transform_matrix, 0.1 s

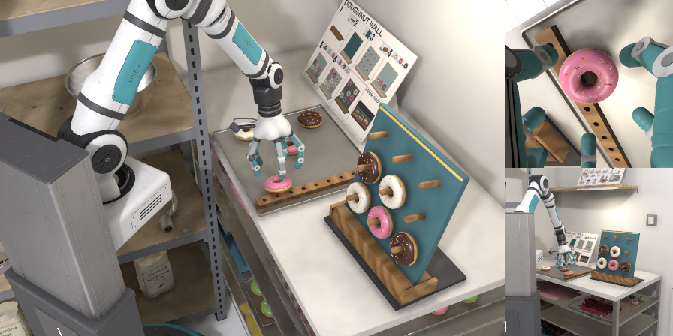R 476 -195 83, -18 -22 -96, 90 -43 -7, 97, tips 0 -57 147, 54 -17 147, 33 46 147, -33 46 147, -54 -18 147. Base. Camera -563 -835 1146, 62 43 -66, 54 -84 -3
matrix: 0.396 0.901 -0.179 0.476 0.877 -0.429 -0.218 -0.195 -0.273 -0.071 -0.959 0.083; gripper: 0.097; thumb: 0.000 -0.057 0.147; index: 0.054 -0.017 0.147; middle: 0.033 0.046 0.147; ring: -0.033 0.046 0.147; little: -0.054 -0.018 0.147
base: 0.000 0.000 0.000

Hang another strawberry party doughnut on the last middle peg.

matrix: 0.394 0.903 -0.173 0.475 0.876 -0.426 -0.226 -0.196 -0.278 -0.062 -0.959 0.078; gripper: 0.098; thumb: 0.000 -0.056 0.147; middle: 0.033 0.045 0.147; ring: -0.033 0.045 0.147; little: -0.053 -0.018 0.147
